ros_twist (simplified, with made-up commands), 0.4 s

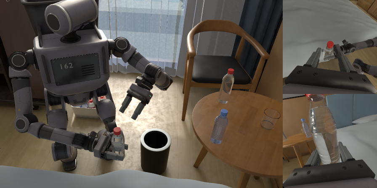R 530 115 665, 58 81 -4, 81 -58 0, 54. L 481 157 844, 40 -67 -62, -86 -51 0, 58. Camera 1227 -74 1533, -75 29 -60, 35 94 2

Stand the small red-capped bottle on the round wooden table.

right_twist: {linear: {x: 0.000, y: 0.000, z: 0.000}, angular: {x: 0.00, y: 0.00, z: 0.00}}
right_gripper: {position: 0.048}
left_twist: {linear: {x: 0.016, y: -0.017, z: 0.020}, angular: {x: 0.00, y: -0.01, z: -0.04}}
left_gripper: {position: 0.058}
